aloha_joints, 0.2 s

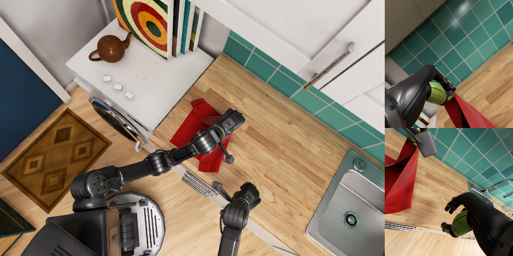R joints 101 0 -86 68 -106 69 -138, 560 131 1120, 0 -1 -100, 87 50 0, 31, tips 15 24 124, 23 70 126, 6 70 125, -10 40 66, -22 39 60. L joints 43 14 6 105 -17 -81 14, 607 412 1139, 46 32 -83, -70 -44 -56, 0, tips 15 -37 123, 23 -43 123, 6 -42 123, -10 -43 56, -22 -42 51. Torso joints 456. Camera 279 129 2083, 14 28 -95, 98 -14 10
[0.755, 0.243, 0.104, 1.827, -0.292, -1.422, 0.239, 0.00, 0.015, -0.037, 0.123, 0.023, -0.043, 0.123, 0.006, -0.042, 0.123, -0.010, -0.043, 0.056, -0.022, -0.042, 0.051, 1.761, -0.004, -1.503, 1.186, -1.842, 1.209, -2.409, 0.32, 0.015, 0.024, 0.124, 0.023, 0.070, 0.126, 0.006, 0.070, 0.125, -0.010, 0.040, 0.066, -0.022, 0.039, 0.060, 0.456]

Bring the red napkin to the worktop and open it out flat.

[0.751, 0.243, 0.106, 1.830, -0.292, -1.420, 0.240, 0.00, 0.017, -0.051, 0.118, 0.021, -0.039, 0.121, 0.005, -0.038, 0.121, -0.010, -0.044, 0.056, -0.021, -0.042, 0.051, 1.761, -0.005, -1.503, 1.184, -1.842, 1.209, -2.410, 0.33, 0.015, 0.024, 0.124, 0.023, 0.070, 0.125, 0.006, 0.070, 0.126, -0.010, 0.040, 0.066, -0.021, 0.039, 0.060, 0.456]
